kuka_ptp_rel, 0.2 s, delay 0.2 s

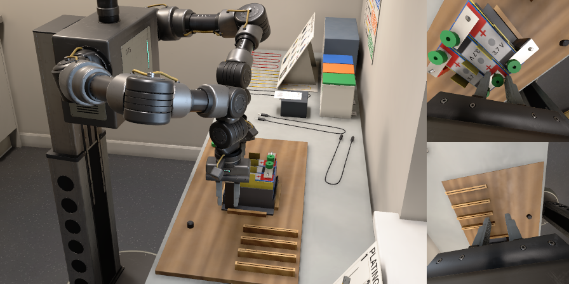R joints 106 40 -116 110 -71 6 59, 497 -294 188, 0 0 -100, -99 -16 0, 31. L joints 99 -4 -113 99 -66 5 -40, 446 -10 142, 1 -1 -100, -80 -61 0, 31. Torso joints 767. Base. Camera 798 -1446 1009, -25 84 -48, 96 28 -1

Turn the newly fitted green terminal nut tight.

R: PTP_REL {A1 0.06, A2 0.00, A3 0.02, A4 0.05, A5 -0.04, A6 0.04, A7 0.04}
L: PTP_REL {A1 -0.14, A2 0.18, A3 0.33, A4 0.28, A5 -0.61, A6 -0.32, A7 25.25}
